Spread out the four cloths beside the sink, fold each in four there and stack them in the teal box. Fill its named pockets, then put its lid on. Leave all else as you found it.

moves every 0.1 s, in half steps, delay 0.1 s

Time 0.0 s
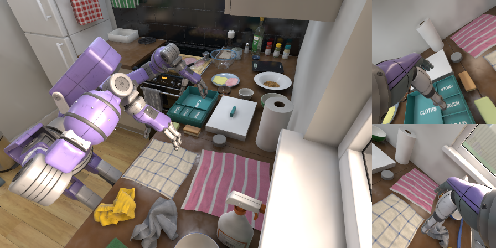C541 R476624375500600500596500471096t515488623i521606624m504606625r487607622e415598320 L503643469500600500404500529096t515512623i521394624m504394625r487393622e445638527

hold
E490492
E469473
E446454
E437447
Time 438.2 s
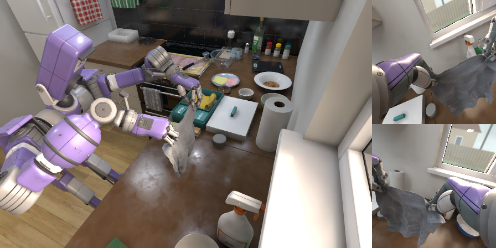C541 R485618372542587527587470460000t517538625i522552626m507551626r487547622e389612322 L502618410518593469413530539000t514456624i522450626m505450625r488453621e454624494

R458504516499500510500 L460504518503500508500
R454506519499500510500e485488496 L456506518503500510500
R454506519502500512500e485488496 L454508519505500509500
R454508517502502512500e488488498 L452508519505500509500
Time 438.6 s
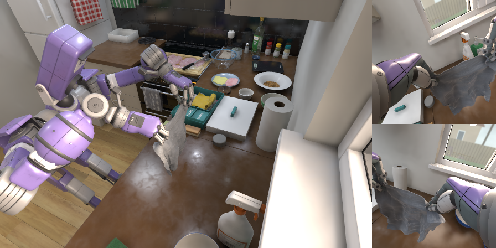C541 R476619375537589527588476460000t517538625i522552626m507551626r487547622e387611321 L493619413513595471412524540000t514456624i522450626m505450625r488453621e453623498

R454510519502500512500 L452508519506500511500
R454510519502500512500 L454510521506500511500
R452510519504500512500 L454512521506500511500
R450512519504500512500 L453512521506500511500
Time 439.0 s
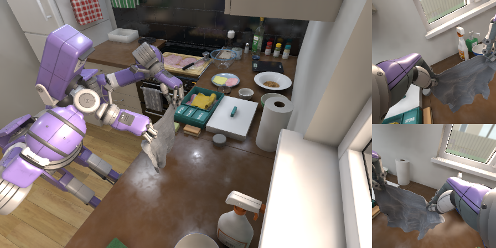C541 R466621379529591528590484459000t517538625i522552626m507551626r487547622e384609321 L483621418506597475410516541000t514456624i522450626m505450626r488453621e451622502

R447514522504500512500 L447514524506500511500
R445516524504500512500 L445516524506500511500
R449518524506500511500e485494496 L449518524506500511500e493498523
R458520518506500511500 L460520520504500512500
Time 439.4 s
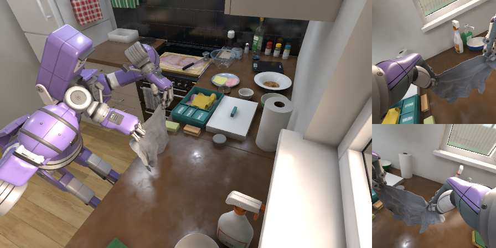C541 R454624384522593531591492459000t517538625i522552626m507551626r487547622e382609320 L471624423499598478409508541000t513456624i522450626m505450626r488453621e450623505

R477526511506498511500 L478526513504500512500
R495532507504498512500 L495532507506502511500
R514540502503500510500 L516540500505502509500
R528544496503500510500 L530544496505500509500
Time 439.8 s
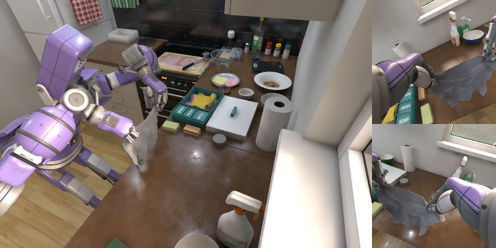C541 R448630387515593534591501459000t517538625i522552626m507551627r487547622e381609319 L465630426491598481409499541000t513455624i522450626m505449626r488453621e449624509

R535544489503500508500 L533544491503500508500
R536540485503500506500 L534540487503500506500
R536536483503500504500 L536534483503500504500
R538534482503500504500e508516499 L540532482
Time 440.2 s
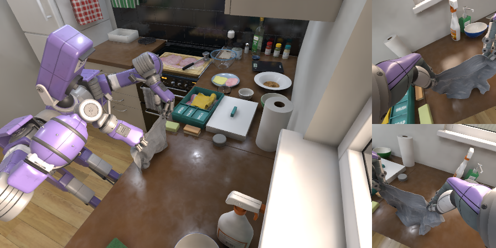C541 R455639385509593537591507459000t517538625i522552626m507551627r487547622e384614319 L472639424485598484409493541000t513455624i522450626m505449626r488453621e450629507

R538532482e508512501 L540534482500500502500
R540534482501500504500 L540536482501500504500
R538534482 L538534484503498504500
R536534485502500502500 L538534486
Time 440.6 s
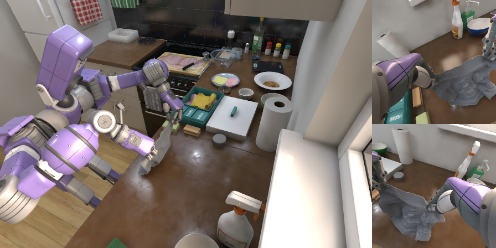C541 R463647382507592538591510459000t517538625i522552626m507551626r487547622e387618319 L480646420482597485410490541000t513455624i522450626m505449626r488453621e452633503

R536534487502500502500 L536534487500500502500
R538536486501500504500 L536536487501500504500
R536536487501500504500 L536536487
R536536485 L537536489502500502500
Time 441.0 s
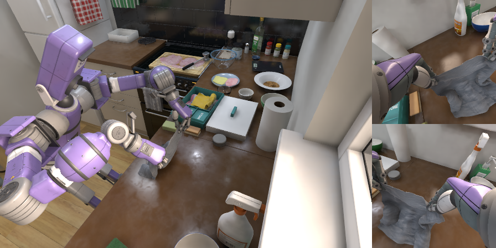C541 R471654379504592539590513459000t517538625i522552626m507551626r487547622e391622320 L488654417480597486410487541000t513455624i522450626m505448627r488453621e453636499

R536536485502500502500 L536534487502500502500e503508481
R536536487 L536536487501500504500e505502479
R536536487500502502500 L538536486e505508477
R536534487501502504500 L538534486502500502500
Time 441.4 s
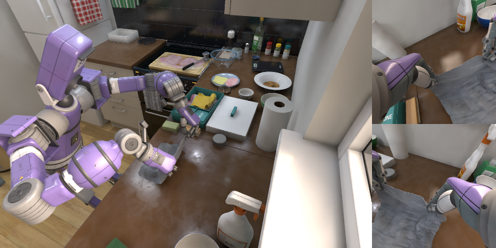C541 R479662376502592540590515460000t517538625i522552626m507551626r487547622e394626322 L496662414477597487410484541000t513455624i522450626m505448627r488453621e454638494

R538534486503500504500 L536534487502500502500
R536536485 L536536487
R536536485500500502500e520512515 L538536486500498502500
R538534484500500502500e521508517 L538536486
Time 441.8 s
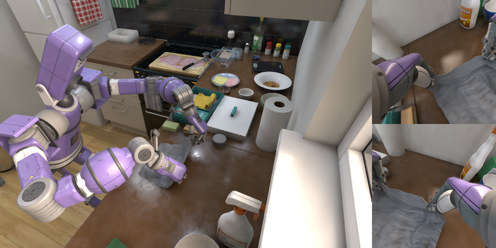C541 R487670373500591541590518460000t516538625i522552626m507551626r487547622e399630325 L504669411476596489411482541000t513454624i522450626m505448627r488453621e455640488

R536532485 L534532487502500502500
R533532487500500502500 L534530487
R527524488 L529524488500500502500
R523518491 L523520491
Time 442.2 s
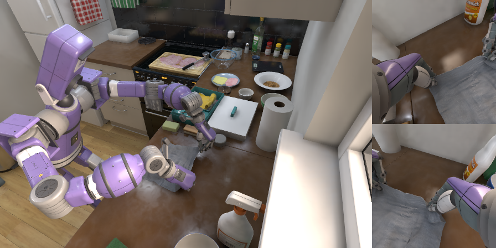C541 R495677370498591542589520460000t516538625i522552626m507551627r487547622e404632329 L512677408474596489411480541000t513454624i522449626m505448627r488453621e456642480

R517514493500500500500 L518514495
R512510496 L512508498
L506504497
hold
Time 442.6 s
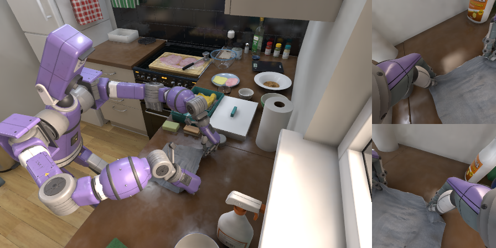C541 R499680368498591542589520460000t516538625i522552626m507551627r487547622e406634332 L516680407473596489411479541000t513454624i522450626m505448627r488453621e456642475

R500500500
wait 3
Rt503538480i497477489m498489493r500502500 Lt507469482i497521489m500511493r500498500
Rt501518491i499493496m498500496r499511501 Lt504489494i499506497m499498499r499491501
Rt499493498i499511499m497514499r499520500 Lt502513500i500487500m499488499r499481501
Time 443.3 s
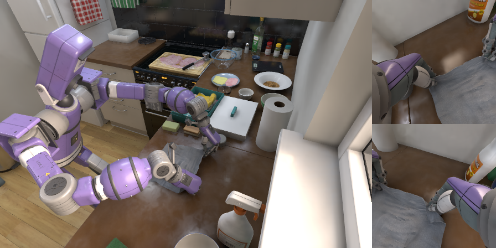C541 R499680368498591542589520460000t516538625i522552626m507551626r487547622e406634332 L516680407473596489411480540000t513454623i522450626m505448627r488453621e456642475

Rt498484499i499517500m498516499r500520500 Lt502522501i500485499m499484499r500478501
Rt499481500i499520499m498517500 Lt503526501i499480499m500485498r501486500
Rt499488501i500511500m499509500r501506499 Lt501516501i499487500m500491500r501493499
Ri500503499m500503500 Lt500505500i499494500m500497500
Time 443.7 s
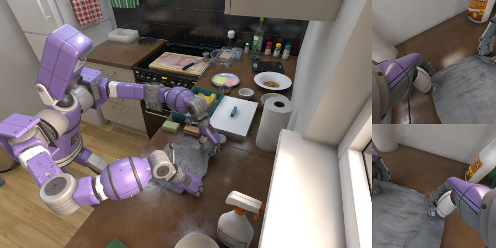C541 R499680368498591542589520460026t515527624i521568626m504567625r487568622e406634332 L516680407473596489411479540024t515472624i522435625m504432625r487431623e456642475

Ri500499500r500501500 Li500500501
Rt500501500
Li500501500
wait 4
R506498497 L506498497502500498500
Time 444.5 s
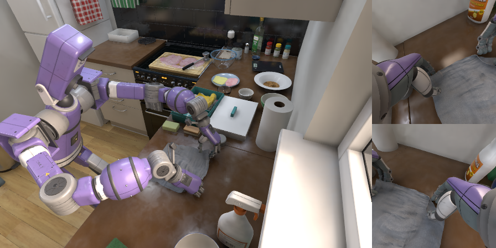C541 R499680368498591542589520460032t515523624i521571625m504570625r487571622e406634332 L516680407473596489411480540033t515477624i521430625m504429625r488429622e456642475

R511494494496500501500 L509496495
R515490494492500499500 L515492492501500496500
R517488493490498499500 L519488491503502493500
R516484496488498498500 L515484494503502492500
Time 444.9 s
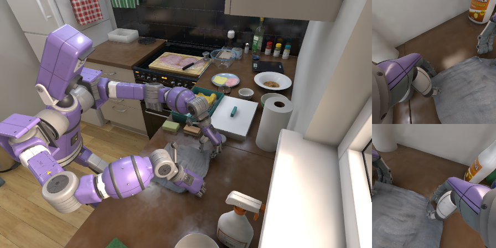C541 R501679367498592539589519459032t515523624i521571625m504570625r487571622e408633334 L518679406475596490411481540033t515477624i521430625m504429625r488429622e456641473

R512478496486498498500 L509480495503502490500
R506476499484498498500 L502476498504500487500
R501474504483498496500 L498474498504500487500
R497472505485500496500 L496474501503500490500
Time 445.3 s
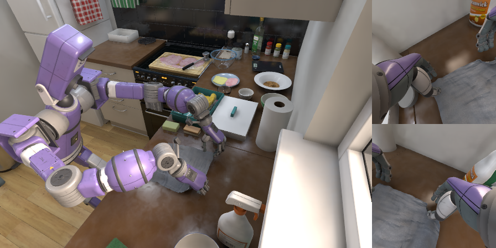C541 R503675366498596530590514459032t515523624i521571625m504570625r487571622e410630337 L521675405482598493410486541033t515477624i521430625m504429625r488429622e456638471

R494474503486500498500 L494474503503500490500
R495476505488498498500 L492474503503502492500
R493480505490498497500 L492478501503502493500
R494484503492500499500 L494484501501500496500
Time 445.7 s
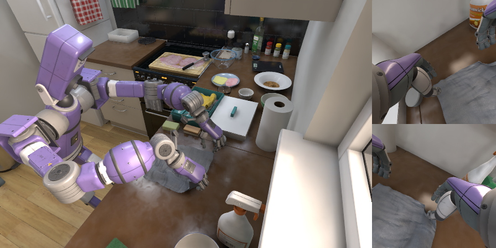C541 R503670367500598519591508459032t515523624i521571625m504570625r487571622e410626337 L520670405490599495409493541033t515477624i521430625m504429625r488429622e456637474

R496490503494500501500e498484502 L494490501499500496500
R498494502 L498496502500500498500
hold
R500500500
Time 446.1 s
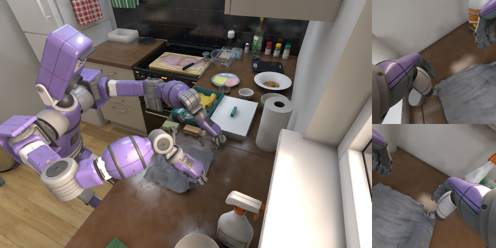C541 R502667367501599515591505459032t515523624i521571625m504570625r487571622e410623337 L519667406493600496409495541033t515477624i521430625m504429625r488429622e456636476

hold
hold
R495502505500500498500
R487502510498502498500
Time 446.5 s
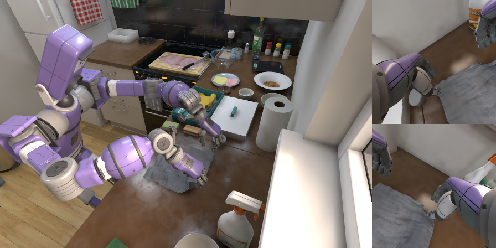C541 R502667367501599515591505459032t515523624i521571625m504570625r487571622e410623337 L519667406492600496409495541033t515477624i521430625m504429625r488429622e456636476

R482504513496502499500
R478508517496502499500
R473512520494502501500
R473516520494502501500
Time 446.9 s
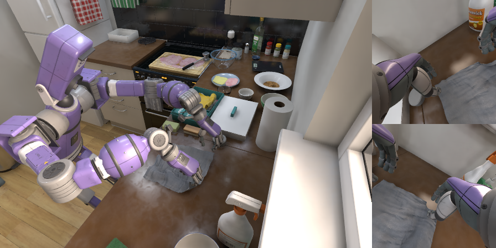C541 R497669370502599512590503457032t515523624i521571625m504570625r487571622e409623336 L519667406492600496409495541033t515477624i521430625m504429625r488429622e456636476

R475520520494502499500
R476524518494502501500
R478528515494502501500
R482534513494502501500
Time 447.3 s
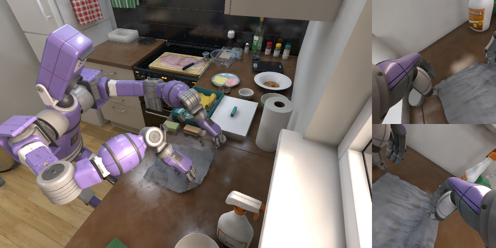C541 R492673374503600507590501456032t515523624i521571625m504570625r487571622e408624335 L519667406492600496409495541033t515477624i521430625m504429625r488429622e456636476

R491538505494502501500e505508503
R500538498494502501500e507508507
R510528486e502508502
R519514477496500501500 Le501494504
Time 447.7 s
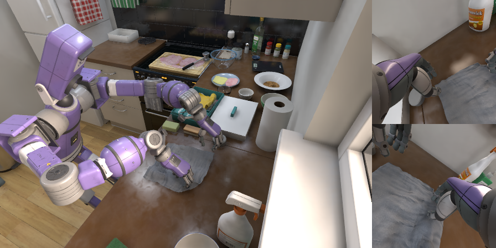C541 R490681374502600503589499455032t515523624i521571625m504570625r487571622e409626335 L519667406493600496409495541033t515477624i521430625m504429625r488429622e456636476

R520508469
R523500466
R521504465
R520502469
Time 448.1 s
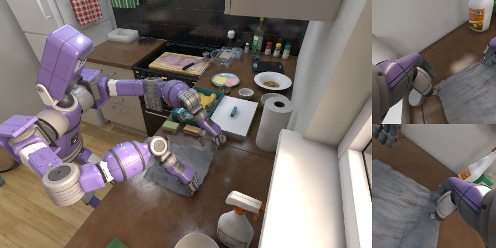C541 R495682368502600501589499455032t515523624i521571625m504570625r487571622e409627336 L519667406492600496409495541033t515477624i521430625m504429625r488429622e456635476

R517502475
R512504482
R506506489
R503506493
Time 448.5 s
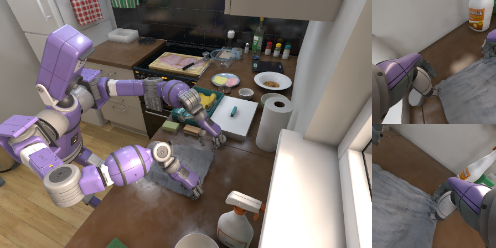C541 R498683363502600501589499455032t515523624i521571625m504570625r487571622e409628336 L519667406492600496409495541033t515477624i521430625m504429625r488429622e456635476

R502506498
hold
hold
R500492500t500496500i500503500m500504500r500504500 L494500503t500503500i500496500m500496500r500496500
R500482500t500492500i500507500m500507500r500507500 L487502506502500498500t500506500i500493500m500493500r500493500
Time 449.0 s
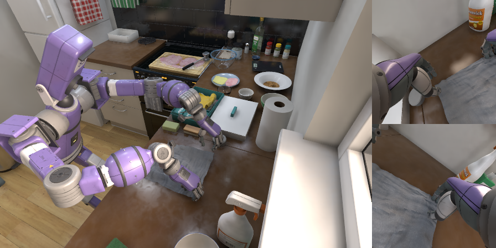C541 R498684362502600501589499455032t515523624i521570625m504570625r487571622e409629336 L519667406492600496409495541033t515477624i521430625m504429625r488429622e456635476

R498470500 L477504509501500496500m500494500
R494464503t500496500 L469504512501500496500
R479460511502498500500e488476490 L462506516501500496500
R462464520502496500500e479474481 L456508516501500496500
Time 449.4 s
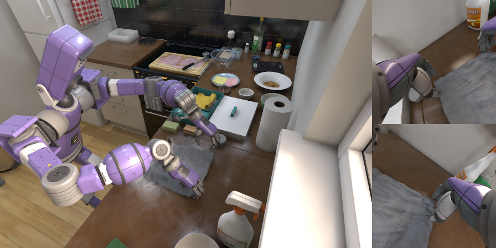C541 R498678363502600501589499455046t515516624i521577625m504577625r487577622e409627335 L514668408495600497409497541045t515483624i521423625m504423625r488422622e456637482

R453474523502496500500e475482477 L452510515
R453482523502496500500e477488479 L455506512502500498500
R455494523e482490484 L457512512502500498500
R457496524500498500500 L463510509
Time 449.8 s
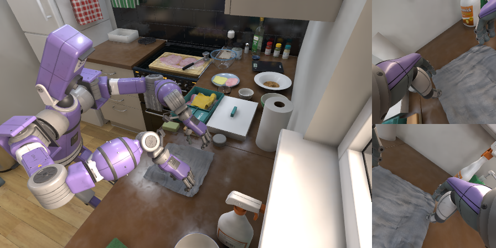C541 R489673367503600503590499457047t515516624i521577625m504577625r487578622e404623331 L505670411498600498409499541045t515483624i521423625m504423625r488422622e455639490

R461498522 L469510507500502500500
R468496517500498500500 L474504504502502498500
R478500513 L482504503
R485502510 L488504502
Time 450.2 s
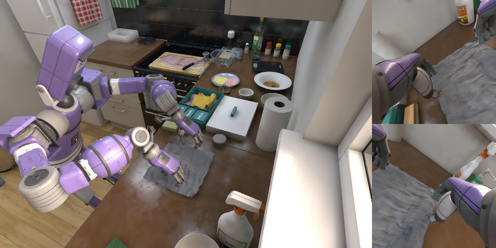C541 R480672372503600502591498458047t515516624i521577625m504577625r487578622e401621328 L498671412500600498409501541045t515483624i521423625m504423625r488422622e454641494

R493500505
L498500500
hold
hold
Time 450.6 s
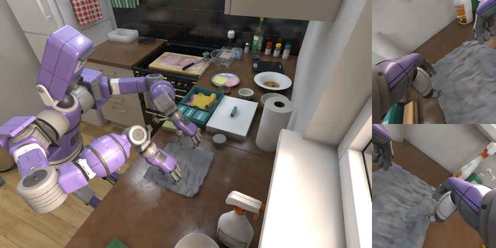C541 R478672373503600503591499459047t515516624i521577625m504577625r487578622e401621328 L496672413500600498409501541045t515483624i521423625m504423625r488422622e454641495

R500506500 L500504500
R502512500498500502500 L502510500
R504518499 L504518499
R506522501496500503500 L504522499502500498500
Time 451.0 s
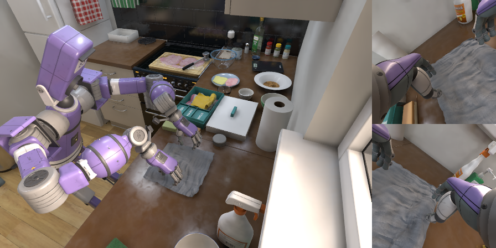C541 R479673373502600502591499459047t515516624i521577625m504577625r487578622e401622328 L496673413500600498409501541045t515483624i521423625m504423625r488422622e454642495

R504526501 L502524498
R504526499498500500500 L502526498
R502528500498500500500 L502528500
R502528500 L502526500
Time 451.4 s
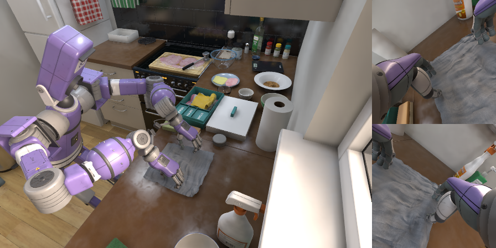C541 R480679373501600500591499459047t515516624i521577625m504577625r487578622e403624329 L497679412501600499409501541045t515483624i521423625m504423625r488422622e454644495

R500524500 L502522500e498502500
R500520500 L500520500
R500514500 L500514500
R500510500 L498512500
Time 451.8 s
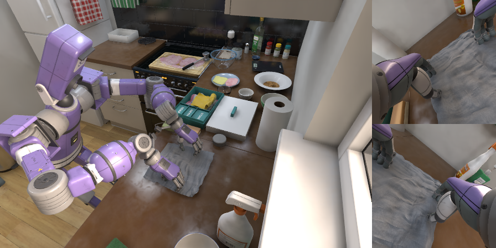C541 R480684373501600500591499459047t515516624i521577625m504577625r487578622e403626329 L497683412501600499409501541045t515483624i521423625m504423625r488422622e453646495

L500504500
Rt501501500
Lt500501501
hold
Rt501503500i500498500m500498500r500497500 Lt500497500i500502500m500503500r500503500
Rt501505500i500496500m500496500r500495500 Lt500495500i500505500m500505500r500505500
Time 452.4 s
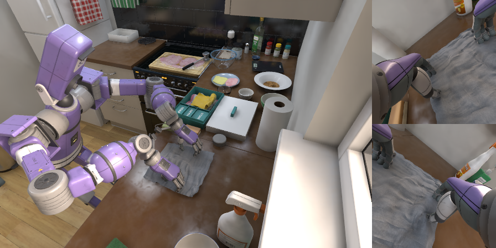C541 R480684373501600500591499459046t514516624i521577625m504577625r487578622e403627329 L497684412501600499409502541045t515483624i521423625m504423625r488422622e453646495

Ri500495500r500495500 Lm500505500
Ri500496500m500496500r500494500 Lt500496500i500505500m500505500r500505500
Rt500504500i500496500m500496500r500494500 Lt500496500i500504500m500505500r500505500
Ri500496500m500496500r500494500 Lt500496500i500504500m500505500r500505500
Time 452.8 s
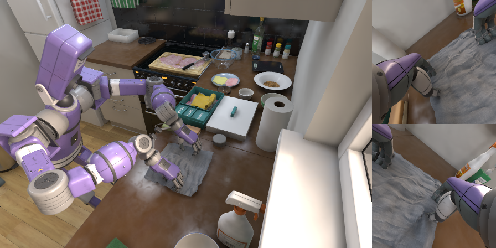C541 R480684373501600500591499459037t515520624i521572625m504572625r487570622e403627330 L497684412501600499409501541035t514479624i521429625m504430625r488429622e453646495

Rt500504500i500496500m500496500r500494500 Lt501495500i500504500m500505500r500505500
Rt500504500i500496500m500496500r500494500 Lt501495500i500504500m500505500r500505500
Rt500504500i500496500m500496500r500494500 Lt501495500i500504500m500505500r500505500
Rt500504500i500496500m500496500r500494500 Lt500495500i500504500m500505500r500505500
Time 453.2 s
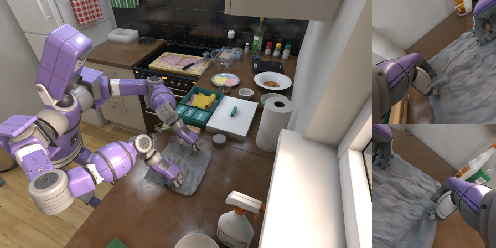C541 R480684373501600500591499459030t515522624i521567625m504568625r487563622e403627330 L497684412501600499409501542026t515476625i521434625m504435625r488435622e453646495

Rt500505500i500496500m500496500r500494500 Lt500494500i500505500m500505500r500505500
Rt500505500i500495500m500496500r500494500 Lt500494500i500505500m500505500r500505500
Rt500505500i500495500m500496500r500494500 Lt500494500i500505500m500505500r500505500
Rt500505500i500495500m500496500r500494500 Lt500494500i500505500m500505500r500505500
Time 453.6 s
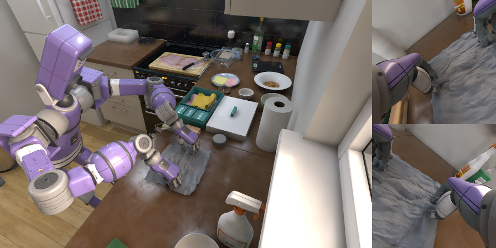C541 R480684373501600500591499459021t515526624i521562625m504563625r487556622e403627330 L497684412501600499409501542015t515471625i521439625m504441625r488441622e453646495

Rt500505500i500495500m500496500r500494500 Lt500493500i500505500m500505500r500505500
Rt500505500i500495500m499496500r500494499 Lt500493499i500505500m500505500r500505500
Rt500505500i500495500m499496500 Lt500492499i500505500m500506500r500505500
Rt501505500i500494500m500496500 Lt500492499i500505500m500505500r500505500
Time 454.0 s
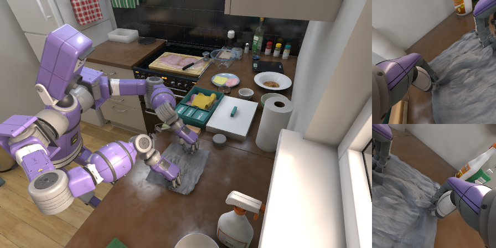C541 R480684373501600500591499459011t514531624i521556626m504558625r487548622e403627330 L497684412501600499409501542004t515465625i521445626m504447625r488447622e453646495

Rt501506500i500494500m500496500 Li500506500m500505500r500505500
Rt500506500i500494499m500496500 Lt500495499i500507498m500505499
Rt500506500i500494498m500496500 Lt501487496m500504498
Rt500506499m500495500 Lt503471489i498514494m501508496
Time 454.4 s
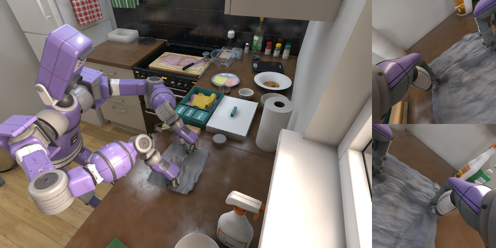C541 R480684373501600500591499459001t515536625i521551626m504553625r487547621e403627329 L497683412502600499409502542000t514465626i521450625m504450626r488452622e453646495

Rt500502499m500495500 Lt506458479i498520490m501512493
Rt500504499i500499500m500497500 Lt507455476i498523488m501514492
Rt502518494i499491496m501496497
Rt504532486i498483492m501493495
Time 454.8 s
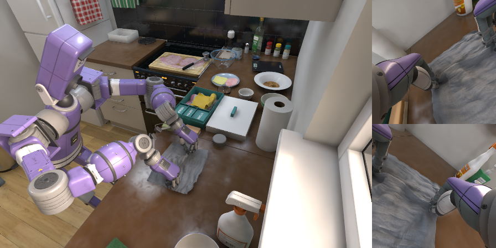C541 R480684373501600500591499459000t515536625i521552626m504550626r487547621e403627330 L497683412501600499409502541000t514463625i521449626m507450626r488453622e453646495

Rt505541478i497476488m501489493
Lm499514492
Rm502491495
hold
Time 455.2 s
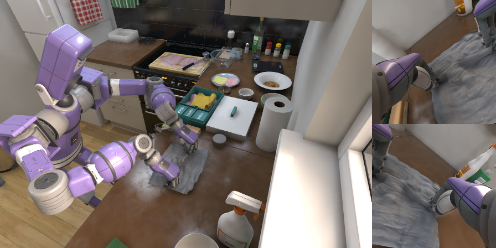C541 R480684373501600500591499459000t515540624i522552626m502548624r487547621e403627329 L497683412501600499409502542000t514463625i522449626m504450626r488453622e453646495

Rt505538478
Rm500490494
Ri496475487
hold
